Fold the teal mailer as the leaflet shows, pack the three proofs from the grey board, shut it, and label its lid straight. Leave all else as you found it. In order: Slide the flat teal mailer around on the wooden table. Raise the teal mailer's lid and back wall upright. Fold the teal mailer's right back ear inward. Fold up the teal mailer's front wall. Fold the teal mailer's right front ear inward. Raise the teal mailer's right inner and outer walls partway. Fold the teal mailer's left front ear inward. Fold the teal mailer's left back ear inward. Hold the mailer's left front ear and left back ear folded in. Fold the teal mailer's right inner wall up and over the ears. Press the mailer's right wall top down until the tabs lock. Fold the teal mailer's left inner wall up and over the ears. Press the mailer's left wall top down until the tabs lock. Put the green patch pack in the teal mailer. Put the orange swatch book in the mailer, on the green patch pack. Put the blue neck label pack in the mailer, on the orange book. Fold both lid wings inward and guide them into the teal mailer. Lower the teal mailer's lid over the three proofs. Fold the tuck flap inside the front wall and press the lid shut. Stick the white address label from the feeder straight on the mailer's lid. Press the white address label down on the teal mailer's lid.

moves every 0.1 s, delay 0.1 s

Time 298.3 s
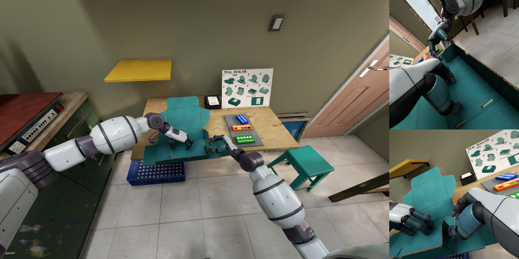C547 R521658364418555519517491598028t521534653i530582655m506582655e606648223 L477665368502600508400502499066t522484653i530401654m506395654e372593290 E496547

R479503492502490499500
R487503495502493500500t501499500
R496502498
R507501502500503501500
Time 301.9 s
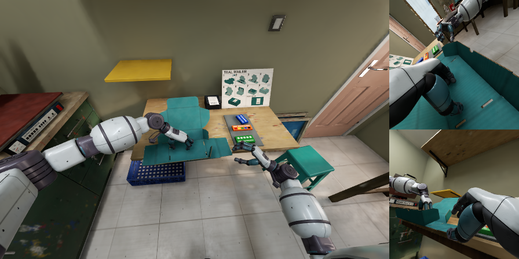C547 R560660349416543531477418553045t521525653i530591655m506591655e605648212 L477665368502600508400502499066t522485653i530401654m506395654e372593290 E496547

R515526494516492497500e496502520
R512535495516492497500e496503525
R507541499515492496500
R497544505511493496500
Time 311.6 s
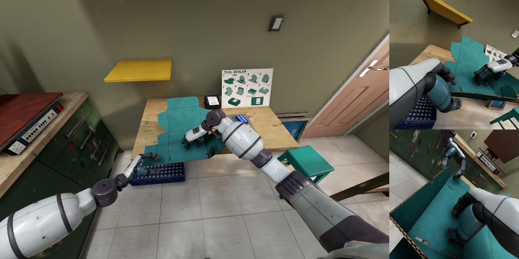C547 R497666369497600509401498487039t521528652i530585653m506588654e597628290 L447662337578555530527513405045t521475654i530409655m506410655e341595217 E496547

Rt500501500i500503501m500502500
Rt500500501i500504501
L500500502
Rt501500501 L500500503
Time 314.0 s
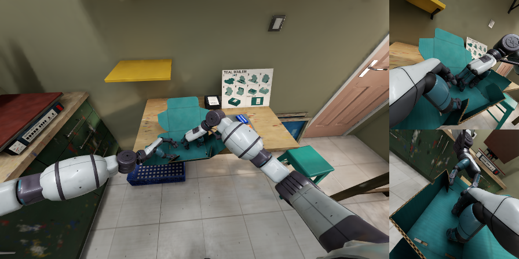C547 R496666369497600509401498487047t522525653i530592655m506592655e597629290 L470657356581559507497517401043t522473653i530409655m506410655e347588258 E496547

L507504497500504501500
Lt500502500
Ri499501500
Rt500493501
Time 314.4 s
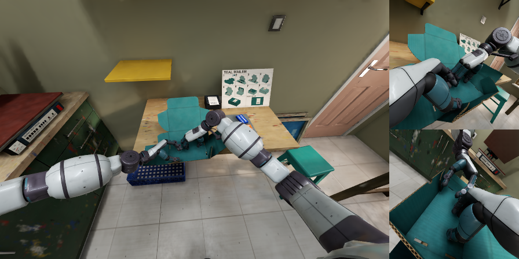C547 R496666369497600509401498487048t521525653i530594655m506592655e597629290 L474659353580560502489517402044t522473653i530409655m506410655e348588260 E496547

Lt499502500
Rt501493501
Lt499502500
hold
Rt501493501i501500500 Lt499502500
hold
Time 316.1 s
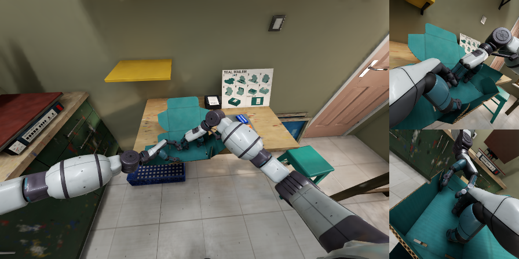C547 R496666369497600509401498487049t521523653i530593655m506592655e597629290 L474659353580560502490517402045t521475653i530409655m506410655e348588260 E496547

L489496508500494499500
L479493510500490498500
L469492511500486498500
L462494504500484497500t500500501
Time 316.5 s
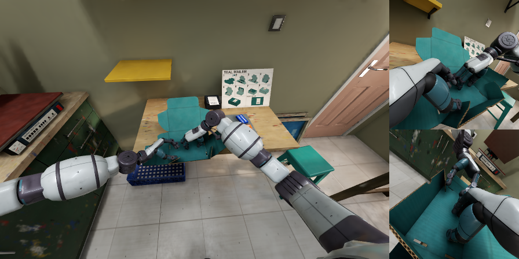C547 R496666368497600509401498487049t521523653i530593655m506592655e597629290 L469657356581559509499517402046t521475653i530409655m506410655e346587256 E496547

Rt501492502 L462496499500484497500t500499500
L476500497500490498500
Ri499499501 L492501501
Ri499500500 L500502503500499500500
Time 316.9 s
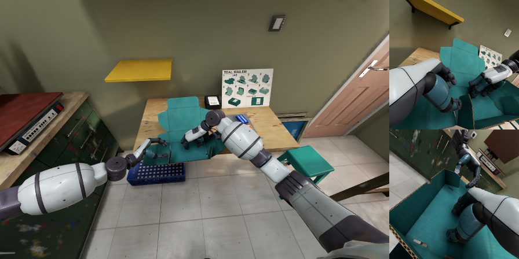C547 R496666369497600509401498487049t521523654i530593655m506592655e597629290 L454654357579556525519517403045t521475653i530409655m506410655e341586246 E496547

Ri500500499
Ri500500499 L501502501
Rt501492500
hold
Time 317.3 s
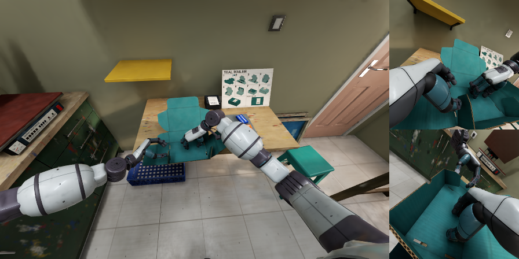C547 R496666369497600509401499487048t521524654i530592654m506592655e597629290 L454655356579556526520517404045t521474653i530409655m506410655e341586245 E496547

L497501503499501500500
Rt501492501 L482502505493502499500
L465503508486503498500
L464502511485504497500
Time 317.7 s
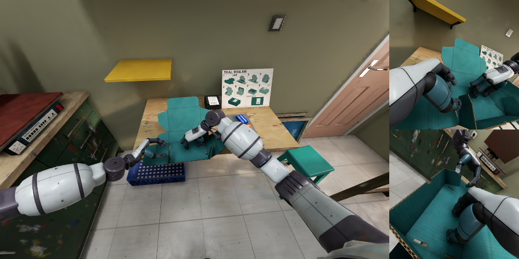C547 R496666369497600509401499487048t521524653i529592654m506592655e597629290 L451655357579556523519514403045t521475653i530409655m506410655e340584245 E496547

L473502512487504497500
L480503512488503498500
L482502516488503499500
L486503522488503499500
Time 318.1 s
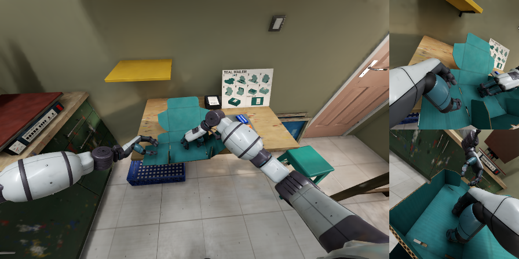C547 R496666369497600509401499487049t521523653i529592654m506592655e597629290 L439655360583555508514494401045t521475653i530409655m506410655e338571250 E496547

L489504526487504499500e509480534
L489505531485504498500e513487536
L488505536483504498500e516495537
L489504538482505498500e520503537
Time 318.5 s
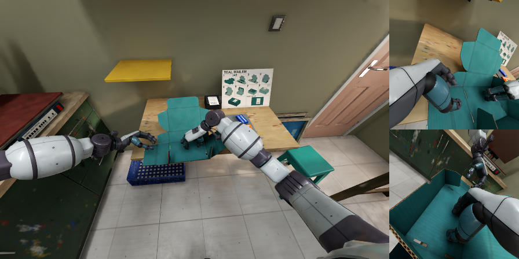C547 R496666369497600509401499487049t521523653i529592654m506592655e597629290 L434655368585553495509477403045t521475653i530409655m506410655e341564263 E496547

L490505538482505498500e523511536
L496503535485504499500e524513532
L505505527488503499500e522514527
L515502517493502500500e516509519
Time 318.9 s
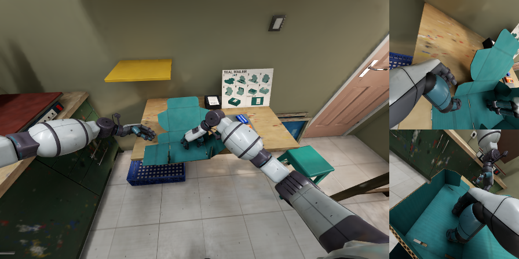C547 R496666368498600509401499487049t521523653i529592654m506592655e597628290 L430656383586544475500451413045t521475653i530409655m506410655e351568278 E496547

L523503506e509504510
R502514500499499503500t501491501 L523501495503499501500e498498498
L518502483507499501500e489496487
L513500474508499502500
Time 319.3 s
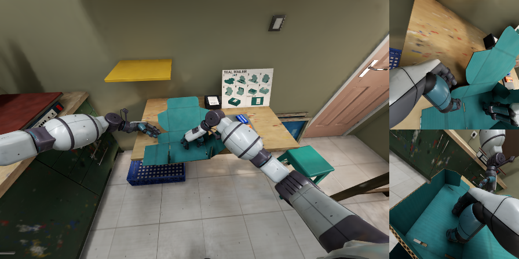C547 R496666368497600509401499486049t522523653i529592654m506592655e597628290 L438656386586543472498447415045t521475653i530409655m506410655e355570283 E496547

L511496472506498502500
L514493474502497501500i500501500
Ri500501501 L519493476497497501500
Rt500502500i500499500m500499499 L525492483494496501500e500472509
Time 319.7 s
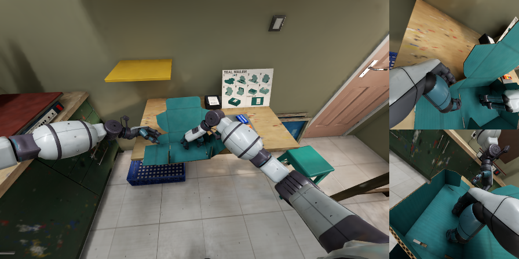C547 R496666369497600509401499486050t521522653i529592654m506592655e597628290 L443655375585547478503454411045t521475653i530408655m506410655e348565275 E496547

Rt501508499i500496499m500497499 L529494490492495502500i500502500e508466521
Rt501511499i500494499m500497499 L530496498492493504500e515463530
L528499503492492506500e523458538
Rt500506500i500498500 L524501507492491507500i501502500e531453543
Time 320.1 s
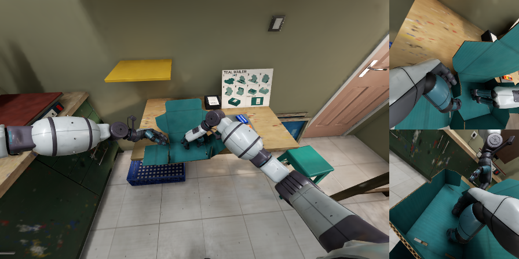C547 R497666369497600509401499486044t522525652i529589654m506590654e597628290 L454651370586548481512446416045t521475653i529409655m506410655e350552282 E496547

Rt500503500i500500501m500501500 L520502511492491507500e539450545
Rt500501501i500502501m500502501 L517504513493491507500i501500500e548449546
L515505514493491508500i500499500e551454542
R500514500t500500501i501504500 L513507515494492508500e544468533
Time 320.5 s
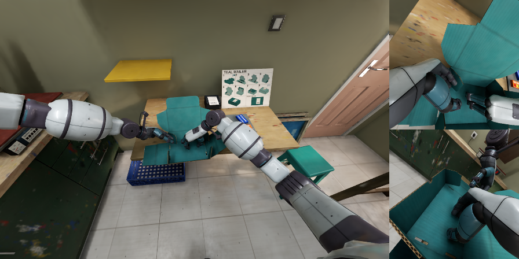C547 R497666369497600509401498486042t521526653i529587654m506590654e597628290 L464652372584553487527439425044t521475653i530411655m506410655e365532300 E496547

Rm500501500 L512509516495492508500i500498500
Rt500499500 L511510515495492507500i500498500
L509508514496493506500e507511507
Ri500502501 L506506510498495504500m500499500e502512503
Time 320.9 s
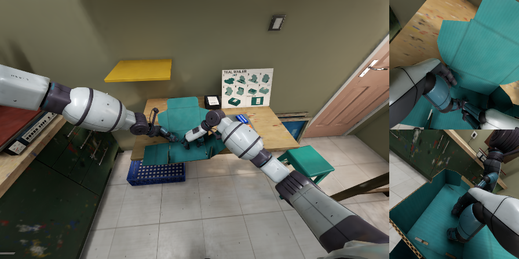C547 R497666368498600509401499486044t521526653i530590654m506592654e597628290 L469654378580560492541437435044t521474653i530410655m506410655e378524310 E496547

Rt500499501 L503504506e500507501
Lm500498500e500503500
hold
Lm500497500
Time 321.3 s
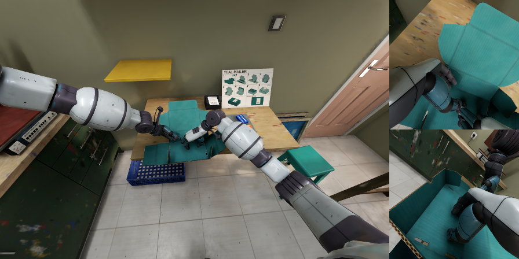C547 R497666369497600509401498486045t521526653i530589654m506592654e597628290 L471655380578563495547437438044t521474653i530409655m506411654e379527311 E496547

hold
hold
hold
Lm499497501
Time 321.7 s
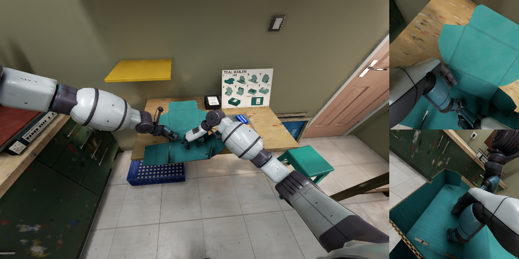C547 R497666369497600509401498486045t521526653i530589654m506592654e597629290 L471656380578563495547437438045t521474653i530409655m506410654e379528311 E496547

hold
hold
hold
hold
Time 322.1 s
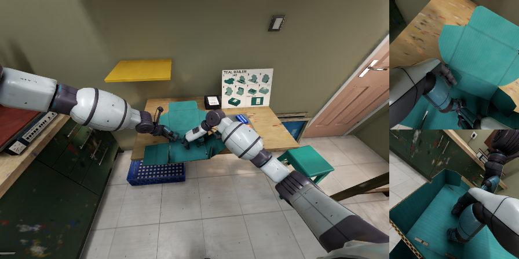C547 R497666369497600509401498486045t521526653i530589654m506592654e597629290 L471656380578563495547437438045t521474653i530409655m505409654e379528311 E496547

Lm500497501
hold
hold
hold
hold
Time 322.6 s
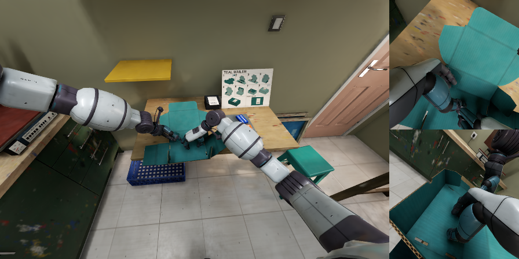C547 R497666369497600509401498486045t521526653i530589654m506592654e597629290 L471656380578563495547437438045t521474653i530409655m506409655e379528311 E496547

Lm500498500
hold
L498502501499501500500
L495499498499503498500e492501495
L492496496500506495500e481506487
L488495493501508492500e469518478
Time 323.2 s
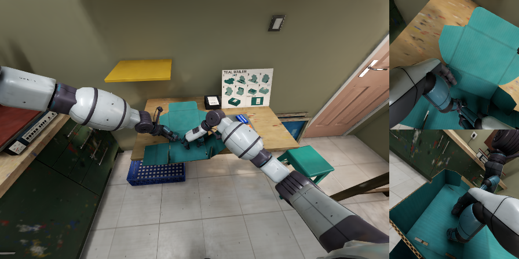C547 R496666368497600509401498486045t521526653i530590654m506592654e597628290 L470655379578562493545437437046t521474653i530409655m506408655e377527310 E496547

L486493493501509491500m501500500e459532468
L483495493500509490500m500501500e455547460
L479496494501510490500m500502500
L476497496501511489500
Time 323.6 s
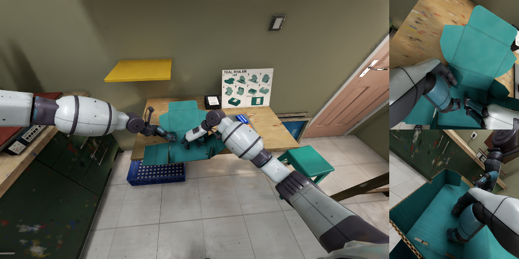C547 R497666369497600509401498486045t521526653i530590654m506592654e597628290 L464651375583553484529433432046t521474653i530409655m506408655e362539298 E496547

L470501499501512488500
L466502503501511488500
L475502504501507492500
L490502503
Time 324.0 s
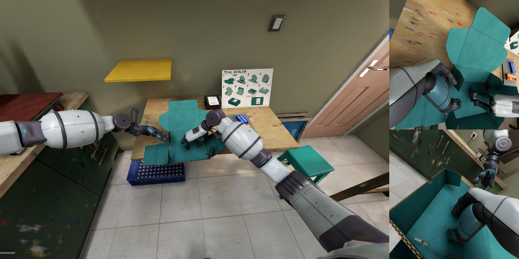C547 R497666369497600509401498486045t521526653i530590654m506592654e597629290 L452650373587541471508432427045t521474653i530409655m506409655e352559283 E496547

hold
hold
hold
hold
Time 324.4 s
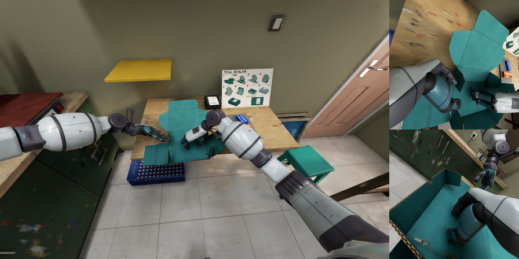C547 R496666369497600509401498486045t521526653i530590654m506592654e597629290 L449650374587539469504433426045t521474653i530409655m506409655e351562281 E496547

hold
L500504502
hold
hold
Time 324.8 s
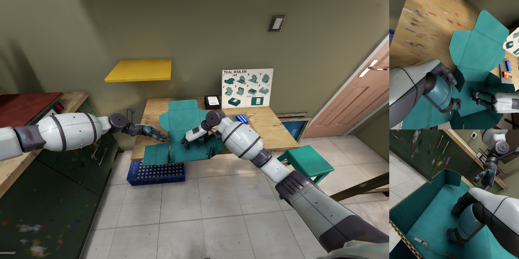C547 R497666369497600509401498486045t521526653i530590654m506592654e597629290 L449650374587539469504433426045t521474653i530409655m506409655e351562281 E496547

hold
L492495504499497497500t500501500i500499500m500499500
L486489507498493494500t500505500i500496500m500496500
L489487511498489492500t500508500i500492500m500492500
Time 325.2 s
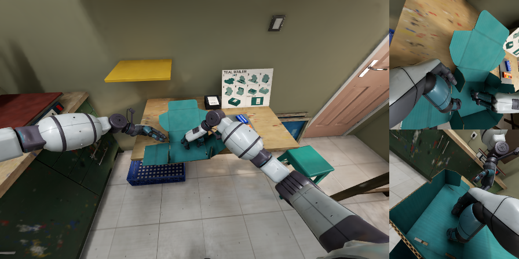C547 R496666369497600508401498486045t521526653i530590654m506592654e597628290 L448649374588537471504432427045t521475653i530409655m506409655e350563280 E496547

L498488514497487490500t500511500i500490500m500490500e495503491
L503487516497486489500t500509500i500492500m500491500e496504494
L506488516497486489500e497506494
L509491514497487490500
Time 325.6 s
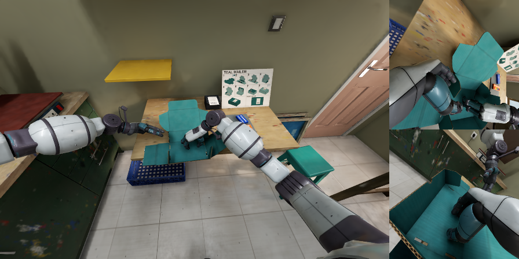C547 R497666369497600509401498486045t521525653i530590654m506592654e597629290 L446643379595526484507429430063t521483653i530400655m506400655e348564276 E496547

L513491514498490492500
L520497510499494495500
L525501507
L524505501501499500500
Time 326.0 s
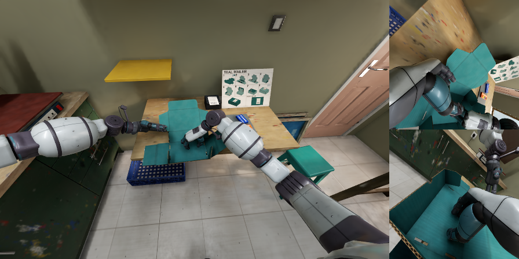C547 R497665369497600509401498486045t521525653i530590654m506592654e597628290 L452637385599512500509426433070t521487653i530398655m506396655e349566276 E496547

L518506496503499500500
L510507489507499501500
L506506484511500501500
L503505481514500501500
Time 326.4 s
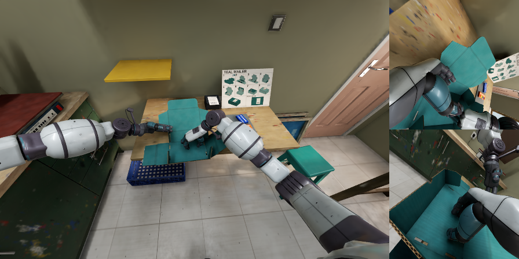C547 R496665368497600509401498486045t521526653i530590654m506592654e597628290 L460639384599512501510429431070t521487653i530398655m506397655e350568277 E496547

L503506480516500502500
L503507481517500502500
L503508482516500501500m498498500
L502508484514500501500m497498499e499536468
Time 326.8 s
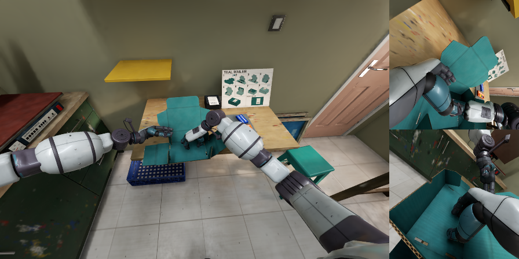C547 R497666369497600509401498486045t521526653i530590654m506592654e597628290 L462640375599516505512450414069t521487653i530398655m507398655e346576267 E496547

L502508487512500501500e502535470
L502508489511500500500e505538469
L502510487511500500500e507541466
L501510487511500500500
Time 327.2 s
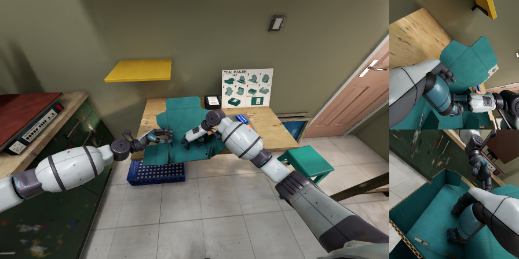C547 R497666369497600509401498486045t521526653i530590654m506592654e597629290 L463642369598517508513469406070t521487653i530398655m506397654e347591254 E496547

L502510487511500500500m498499501
L502511487511500501500m498499501
L502512487512500501500
L502513488513500501500
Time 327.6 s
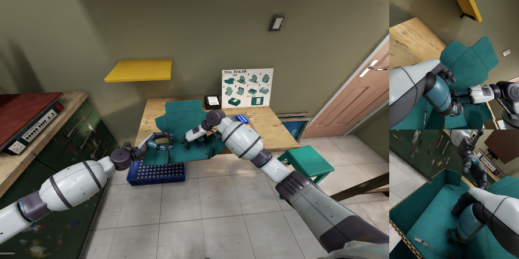C547 R497665368497600509401498486045t521526653i530590654m506592654e597628290 L463645362598518511514486402071t521487653i530398655m505396654e352608239 E496547

L502514489513500500500
L500510494508500500500
Lm500502500
L499504502500500500500
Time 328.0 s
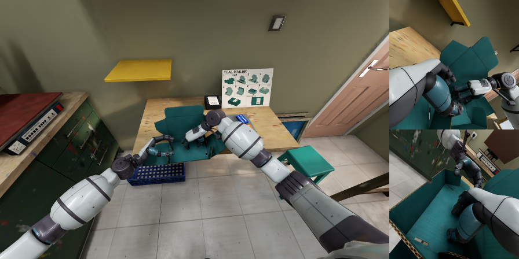C547 R497665369497600509401498486045t521526653i530590654m506592654e597628290 L464648357597518514514504401071t522487653i530398655m505395655e363625224 E496547

hold
hold
L500504502t498498500i500502500m501502500
L500503503t499495500i500505500m501506500
